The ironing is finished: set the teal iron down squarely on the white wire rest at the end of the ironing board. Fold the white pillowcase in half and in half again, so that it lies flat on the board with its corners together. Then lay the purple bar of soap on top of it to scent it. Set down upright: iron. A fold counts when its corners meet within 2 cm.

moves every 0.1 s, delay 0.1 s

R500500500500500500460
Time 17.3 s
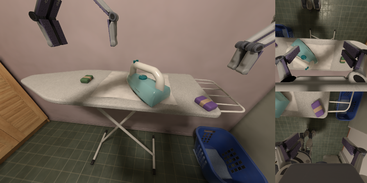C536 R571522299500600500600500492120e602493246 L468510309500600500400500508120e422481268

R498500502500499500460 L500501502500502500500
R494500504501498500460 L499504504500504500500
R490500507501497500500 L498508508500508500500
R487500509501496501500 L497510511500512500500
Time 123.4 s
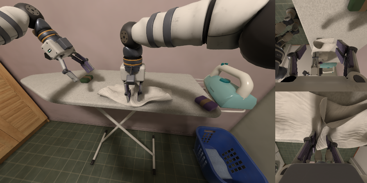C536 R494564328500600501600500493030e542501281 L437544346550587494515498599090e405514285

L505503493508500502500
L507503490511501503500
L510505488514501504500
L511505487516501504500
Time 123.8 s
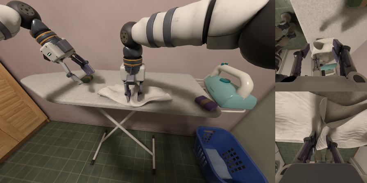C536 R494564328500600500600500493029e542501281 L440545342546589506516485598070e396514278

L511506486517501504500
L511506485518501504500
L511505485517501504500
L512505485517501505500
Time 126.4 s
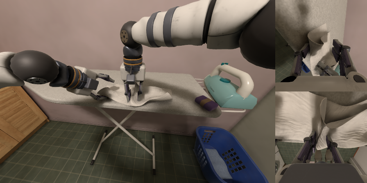C536 R494564328500600500600500493029e542501281 L462557337531567567528426561070e384519267

L500500505
L500501504
hold
L500502501
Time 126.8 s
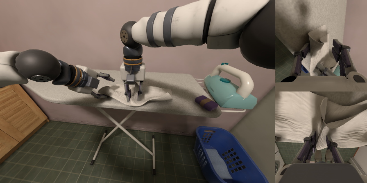C536 R494564328500600500600500493029e542501281 L462558339531567567528426561070e385519268

hold
L500500500500500500460
L500500500500500500460
L500500500500500500490
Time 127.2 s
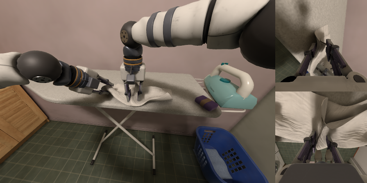C536 R494564328500600500600500493029e542501281 L462558339531567567528426561024e385519268

L500500500500500500493
L500500501500500500495
hold
hold
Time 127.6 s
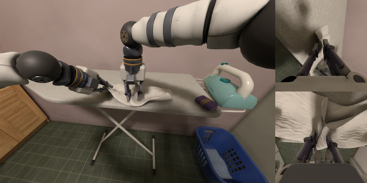C536 R494564328500600500600500493029e542501281 L462558339531567567528426561014e385519268

hold
hold
R500494500
R500486500
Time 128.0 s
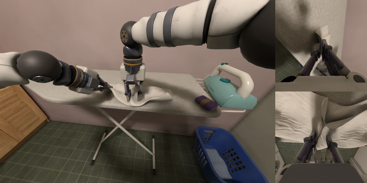C536 R494564328500600500600500493029e542501281 L462558339531567567528426561003e385519268

R501474500
R502466500500498500500
R505469499501494499500
R505483500501494498500
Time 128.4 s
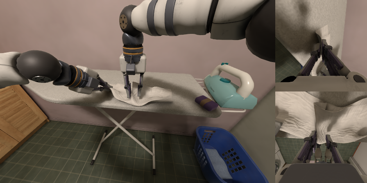C536 R494554327500600500600500494029e541498278 L462558339531567567528426561003e385519268

hold
hold
R500500500
hold
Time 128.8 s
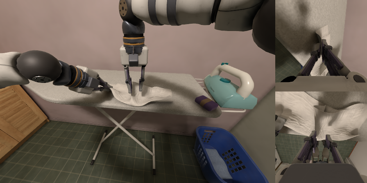C536 R496550327501600501600499500029e541497277 L462558339531567567528426561003e385519268

R501500500500498500500
R503500499501496499500
R506499499502493499500
R509498498503489498500
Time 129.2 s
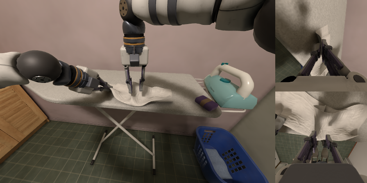C536 R496550327502600502600498502029e541496277 L462558339531567567528426561003e385519268

R511498498503485497500
R513497497503483496500
R513497497503482496500
R513498497504482496500
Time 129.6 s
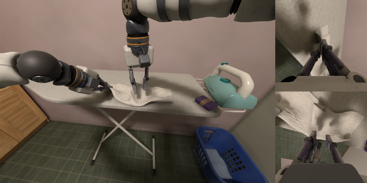C536 R501549326505600507597494522029e546493275 L462558339531567567528426561003e385519268

R513498497504482496500
R513497498503482496500
R513497498503482496500e518497497
R513498498504481496500
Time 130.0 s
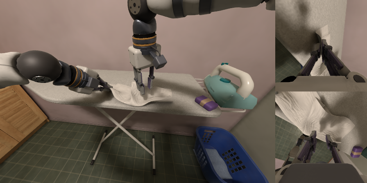C536 R506547325508599514588486546029e553490273 L462558339531567567528426561003e385519268

R512498497504481496500
R512498497503482496500
R512498497503482496500
R512498498503482496500
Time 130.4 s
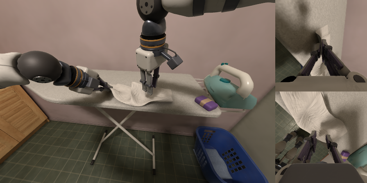C536 R511547324508597522571479567029e560488271 L462558339531567567528426561003e385519268

R512497497504482496500e521503497
R512497497504482497500e524508500
R513498498503482497500e523508500
R512498498503482496500
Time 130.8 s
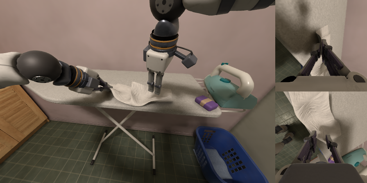C536 R516545323506595530550471582029e569489269 L462558339531567567528426561003e385519268

R512498497504481496500
R512498497504481496500e523509497
R513497497503482496500e523513499
R513498498503483496500e522511497
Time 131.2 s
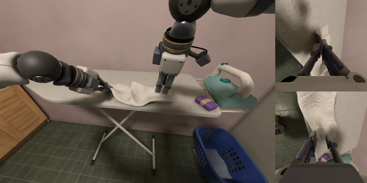C536 R521545322502593537524464590029e579491267 L462558339531567567528426561003e385519268

R512498498503484496500
R511498497503485497500
R508499498502488498500
R506499499502492498500
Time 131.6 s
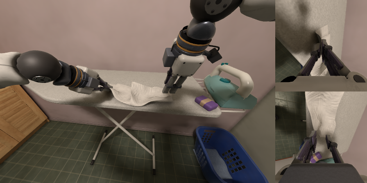C536 R527544321498591541500459591029e587495265 L462558339531567567528426561003e385519268

R503499499501496499500
hold
hold
R500501501499501500526
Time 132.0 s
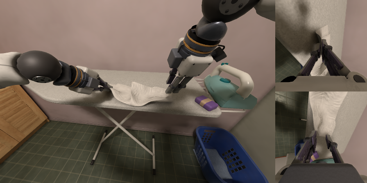C536 R528543320496590542492457590029e590495264 L462558339531567567528426561003e385519268

R500503502498502500500
R500506504496503499500
R499510507492505499500
R499515509490507499500
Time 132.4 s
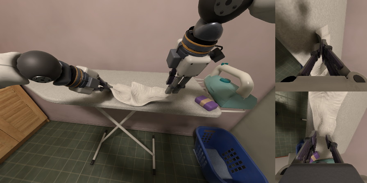C536 R528544321497592540494460592031e588496265 L462558339531567567528426561003e385519268

R499520509490507500500
R500524508491506500500
R500524505494503500500e494513513
R500524503497501500500
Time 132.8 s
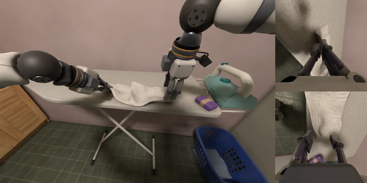C536 R528552325501597526503474597055e583498271 L462558339531567567528426561003e385519268

R500520502499500500500
R500516502499500500500
R500509501
hold
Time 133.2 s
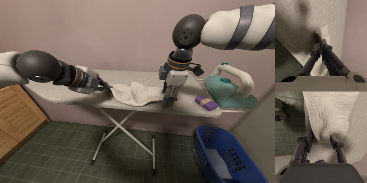C536 R528561326501597522503478597055e582502274 L462558339531567567528426561003e385519268

hold
R500500500
hold
R500501500500500500460
R500500500500500500460
R500500500500500500460
